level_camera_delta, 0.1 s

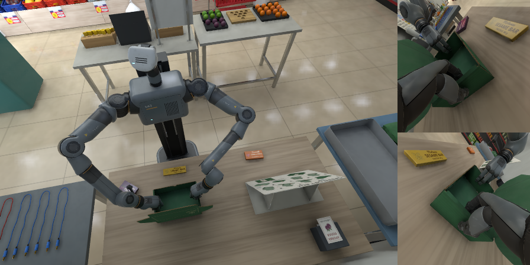R -289 1147 255, 2 99 -17, 97 2 25, 3, tips 17 37 122, 24 57 123, 6 56 124, -14 43 57. L -44 1144 318, 6 99 -16, 97 -3 22, 3, tips 17 -41 121, 25 -60 123, 6 -61 123, -14 -43 56. Base. Camera 1975, -3 83 55, 100 4 0

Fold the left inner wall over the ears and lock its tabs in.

R497512499501500501497t504530486i499487494m500485493r500500500 L503509498506499500497t504483492i499510496m500512494r500500500 B500500500
